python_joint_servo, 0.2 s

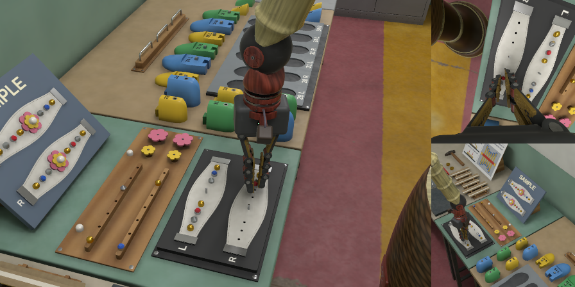R joints 19 11 44 105 1 20 55, 443 -141 46, 0 0 -100, 96 26 1, 9. Torso joints 254. Camera 362 523 651, 19 -77 -62, -97 -23 0
arm.servo_j([0.335, 0.196, 0.765, 1.830, 0.015, 0.343, 0.954])
arm.gripper.move(0.009)
torso.move(0.254)

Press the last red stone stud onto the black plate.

arm.servo_j([0.336, 0.205, 0.771, 1.825, 0.017, 0.332, 0.951])
arm.gripper.move(0.000)
